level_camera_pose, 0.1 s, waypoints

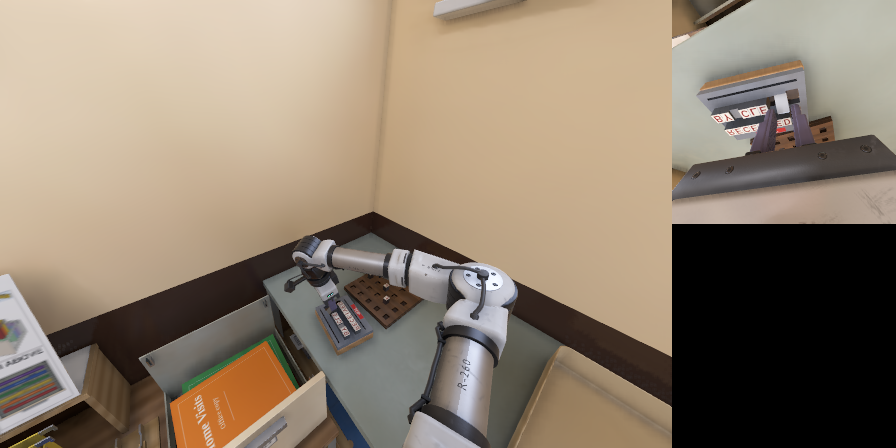R -17 551 482, 23 96 13, -48 0 88, 22. Base. Camera 1426, 0 49 87, 100 0 0
R496638371523596513452500588022 B500500500

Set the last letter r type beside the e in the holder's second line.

R496640371523596512453500588022
